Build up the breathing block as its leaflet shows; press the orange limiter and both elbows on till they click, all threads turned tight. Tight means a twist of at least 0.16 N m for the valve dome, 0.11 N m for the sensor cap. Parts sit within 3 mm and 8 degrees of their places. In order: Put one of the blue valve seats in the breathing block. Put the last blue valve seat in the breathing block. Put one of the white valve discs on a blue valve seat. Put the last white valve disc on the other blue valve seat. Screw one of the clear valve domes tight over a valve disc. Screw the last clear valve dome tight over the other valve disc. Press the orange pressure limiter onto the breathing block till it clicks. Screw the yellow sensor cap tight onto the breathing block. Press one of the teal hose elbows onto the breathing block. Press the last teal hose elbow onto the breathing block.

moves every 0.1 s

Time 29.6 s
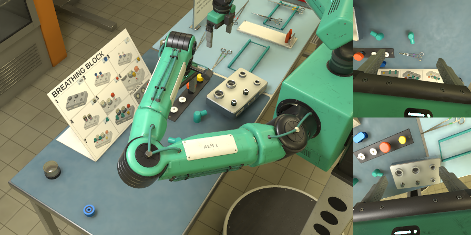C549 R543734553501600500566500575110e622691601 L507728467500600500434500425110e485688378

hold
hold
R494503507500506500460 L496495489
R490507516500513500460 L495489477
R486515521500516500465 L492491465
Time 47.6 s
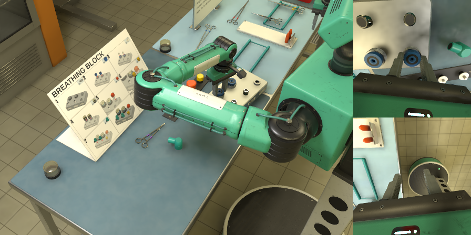C549 R653751592500600500593500463048e739716566 L546777525501600500418501443035e484707456

L500501498500500500514
hold
L500500499
hold
L499490499500502500485
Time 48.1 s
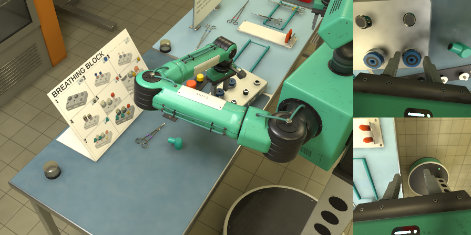C549 R652751592500600500593500463048e739717566 L546777525501600500418500443049e484707456

L498477498500504500500
L489473495500507500500e496483489
L474481490500512500500
L463491487500516500500
L458497486500517500500
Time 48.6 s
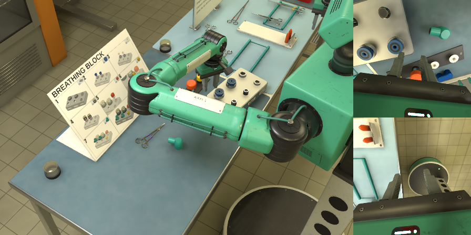C549 R652751592500600500593500463048e739716566 L533768522501600500408501462034e481702447

L457499486500517500500
L457500486500516500500
L458500486500516501500e493501470
L458499486500517501500e495500473
L459503486500517500500e496501474
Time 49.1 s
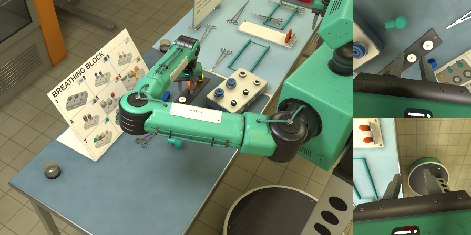C549 R653751592500600500593500463048e740716566 L510768515501600500400501492034e476703430

L463512487500516500500
L473519490500515501500
L485523494500513501500
L493519497500508500500
L498509498500503500500
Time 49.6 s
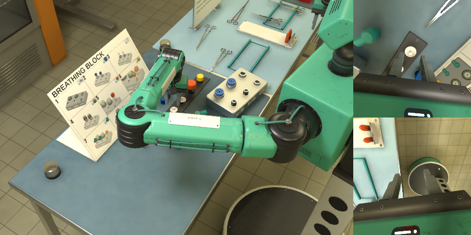C549 R652751592500600500593500463048e739717566 L500777512501600500401501514034e475708423

hold
hold
L503507500
L504515502
L503516501
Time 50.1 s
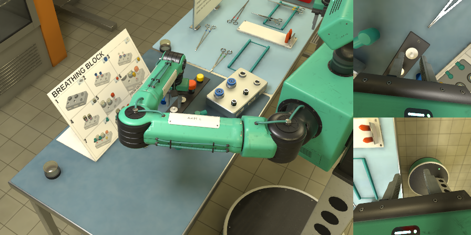C549 R652751592500600500593500463048e739717566 L501782512500600500401500514034e475710424

L501513499
L500509498
L501507499
hold
L500501499
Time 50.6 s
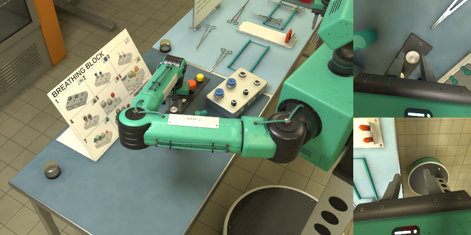C549 R652751592500600500593500463048e739717566 L501786512500600500401500514034e475713424

hold
hold
L500499499500500500466
hold
hold
hold
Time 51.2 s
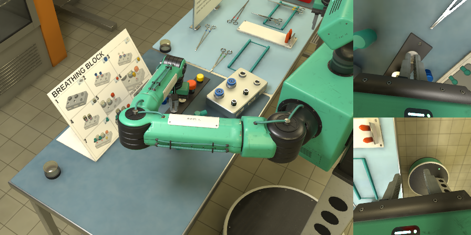C549 R652751592500600500593500463048e739717566 L501786513500600500401500514007e475713424

L500496498
L500483498
L503470500e500483500
L516466503
L531469507
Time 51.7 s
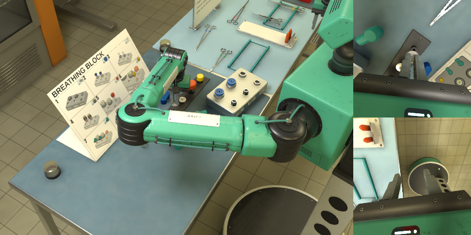C549 R652751592500600500593500463048e740716565 L504776513500600500401500514007e475707425

L541477511
L545482513
L548486513e508490534
L548488512
L548492512
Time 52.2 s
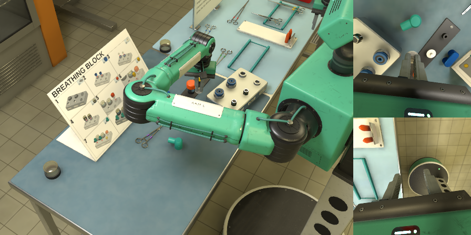C549 R652751592500600500593500463048e739717566 L528766520500600499401500514007e479702441

L546495512
L538499509
L529502506
L516502503
hold
